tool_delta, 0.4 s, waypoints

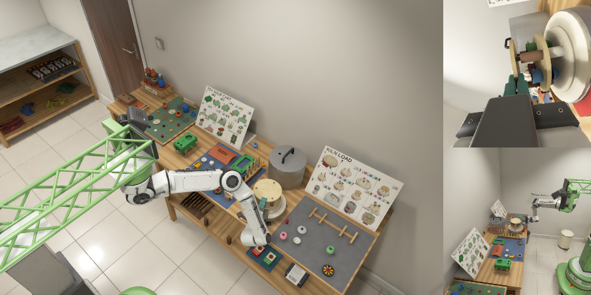R 166 1348 950, 37 -1 93, 0 100 1, 7. Base. Camera 2305, -3 71 71, 100 4 0

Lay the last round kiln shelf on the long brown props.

R500508501501500500493 B500500500
